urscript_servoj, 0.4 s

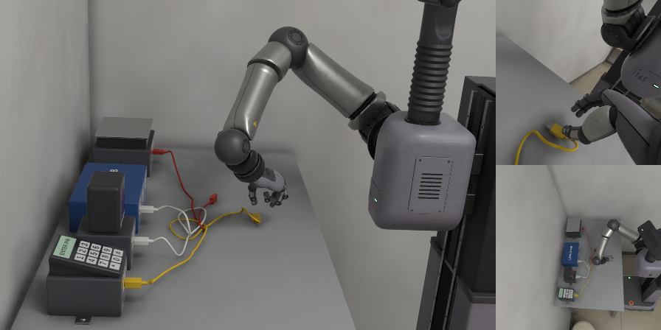R joints 129 17 46 109 141 94 61, 335 -105 55, 7 -42 -90, -99 -15 -1, 26, tips 13 20 105, 20 58 105, 5 59 105, -8 34 55. Torso joints 698. Base. Camera 495 1254 649, -8 -93 -35, -100 6 6
servoj([2.2545, 0.2960, 0.8015, 1.9030, 2.4640, 1.6419, 1.0591])
rq_move(174)
set_thumb([0.013, 0.020, 0.105])
set_index([0.020, 0.058, 0.105])
set_middle([0.005, 0.059, 0.105])
set_ring([-0.008, 0.034, 0.055])
set_torso([0.698])
set_base([0.000, 0.000, 0.0000])

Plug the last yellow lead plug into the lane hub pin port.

servoj([2.1221, 0.2987, 0.7561, 1.8013, 2.4373, 1.6341, 0.9583])
set_middle([0.005, 0.058, 0.105])
set_base([0.000, 0.000, -0.0001])
